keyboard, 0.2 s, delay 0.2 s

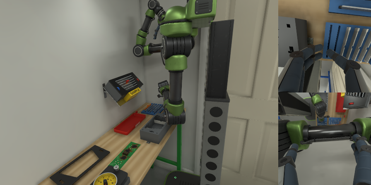R 194 -42 1222, 0 100 0, -92 0 40, 126, tips 0 -75 146, 12 74 147, -12 74 147. L 199 538 1158, 0 100 -1, 50 1 87, 8, tips 0 13 145, 12 -12 147, -12 -12 146. Base. Camera 1471, -2 31 95, 100 7 0

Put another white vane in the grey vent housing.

L> d10 f9 w16
